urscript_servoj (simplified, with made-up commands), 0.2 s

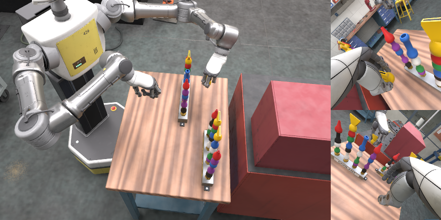R joints 89 50 -60 115 -104 75 -129, 513 4 322, 0 0 -100, 81 59 0, 41, tips 14 22 134, 26 80 135, 7 80 135, -11 44 71. L joints 57 62 -33 95 105 -82 -39, 656 283 250, 1 0 -100, -16 99 0, 23, tips 15 -30 134, 26 -70 135, 7 -69 135, -11 -47 60. Torso joints 741. Base. Camera 987 -465 1196, -34 43 -83, 78 62 0
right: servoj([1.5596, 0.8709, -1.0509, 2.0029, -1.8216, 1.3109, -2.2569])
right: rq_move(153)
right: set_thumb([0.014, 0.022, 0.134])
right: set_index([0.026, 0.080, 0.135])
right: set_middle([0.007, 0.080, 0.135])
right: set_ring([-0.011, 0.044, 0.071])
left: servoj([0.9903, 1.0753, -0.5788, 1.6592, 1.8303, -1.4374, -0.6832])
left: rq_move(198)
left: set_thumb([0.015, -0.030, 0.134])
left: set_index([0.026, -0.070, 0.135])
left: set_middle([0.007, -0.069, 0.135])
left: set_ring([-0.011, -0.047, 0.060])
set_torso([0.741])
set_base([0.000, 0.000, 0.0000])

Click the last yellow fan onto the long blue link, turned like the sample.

right: servoj([1.5597, 0.8710, -1.0510, 2.0040, -1.8224, 1.3111, -2.2558])
right: rq_move(154)
right: set_thumb([0.014, 0.022, 0.133])
right: set_middle([0.007, 0.079, 0.135])
right: set_ring([-0.011, 0.044, 0.070])
left: servoj([1.0468, 1.1056, -0.5597, 1.7157, 1.9434, -1.5113, -0.6961])
left: rq_move(234)
left: set_thumb([0.016, -0.045, 0.130])
left: set_index([0.024, -0.063, 0.134])
left: set_middle([0.007, -0.063, 0.133])
left: set_ring([-0.011, -0.046, 0.061])
set_base([0.000, 0.000, 0.0001])
